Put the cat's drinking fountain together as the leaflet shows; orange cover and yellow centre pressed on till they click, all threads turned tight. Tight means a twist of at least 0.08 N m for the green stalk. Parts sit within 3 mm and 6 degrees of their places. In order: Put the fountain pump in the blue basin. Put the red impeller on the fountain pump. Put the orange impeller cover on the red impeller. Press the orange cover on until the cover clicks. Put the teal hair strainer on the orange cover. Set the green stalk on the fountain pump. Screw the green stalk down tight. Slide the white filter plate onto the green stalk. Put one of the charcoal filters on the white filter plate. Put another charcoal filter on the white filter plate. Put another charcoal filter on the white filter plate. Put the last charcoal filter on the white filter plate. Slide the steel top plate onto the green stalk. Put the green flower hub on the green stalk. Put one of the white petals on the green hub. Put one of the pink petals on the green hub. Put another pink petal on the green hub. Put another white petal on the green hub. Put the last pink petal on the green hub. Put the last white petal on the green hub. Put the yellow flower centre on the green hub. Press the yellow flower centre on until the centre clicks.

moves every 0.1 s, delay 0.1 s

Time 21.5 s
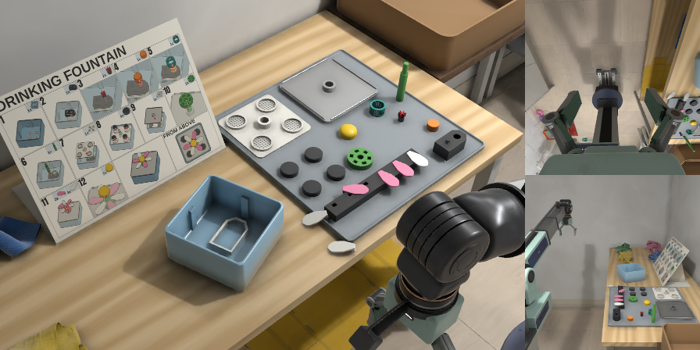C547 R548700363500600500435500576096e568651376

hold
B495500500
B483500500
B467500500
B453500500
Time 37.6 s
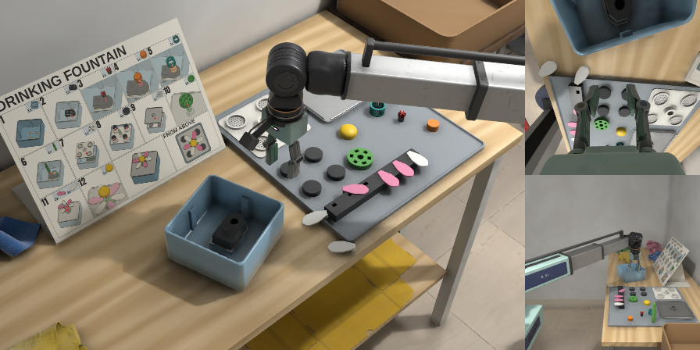C547 R516748496499600500429500570041e541693494

R556508550500515499500
R555508550500515500500
R555508549500515500500
R555508549501515500500
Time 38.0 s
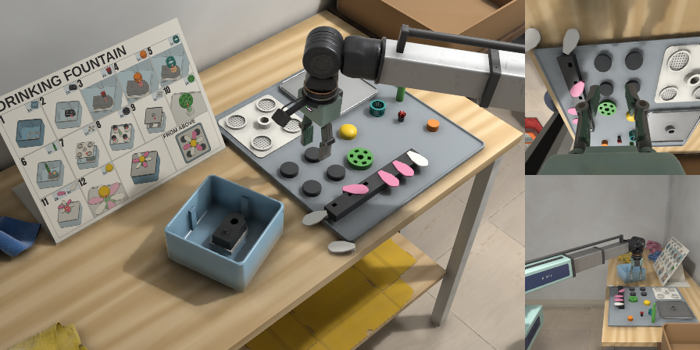C547 R531750510500600499439500579041e553695505

R556508550501515499496
R556508550501515499500
R556508550500515499495
R556508549500515500500
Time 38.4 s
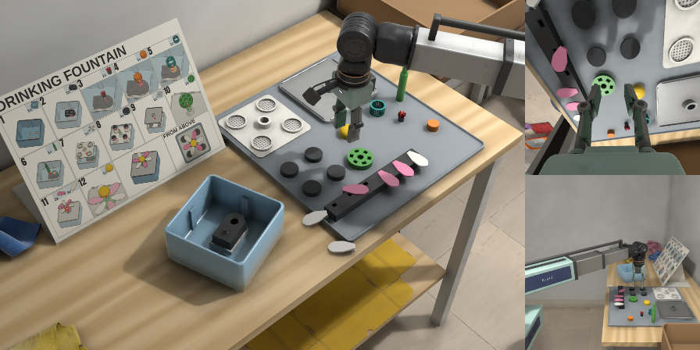C547 R550753527500600500454500589036e574698520

R556508549500515500500
R556507549500515500500
R555508549500515500497
R553509548500514499500
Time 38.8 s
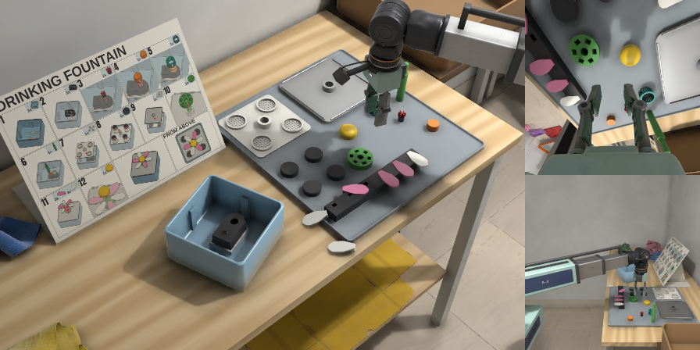C547 R565755540500600499467500594034e586699530

R550511545501513499500
R538514534501510499500
R524516522
R512513510
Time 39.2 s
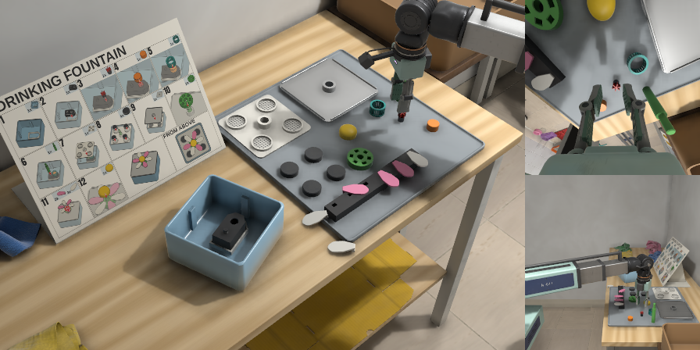C547 R579759553500600500480500598033e600702541

hold
R502503501500501500500
hold
hold
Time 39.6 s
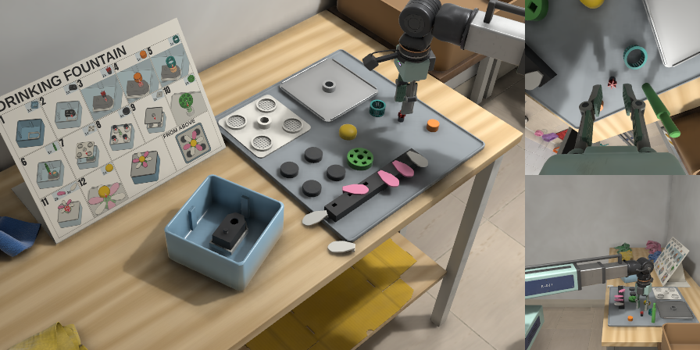C547 R581761555500600500481500598033e603705543

hold
R499508500
R499516500
R499520500
R500519500
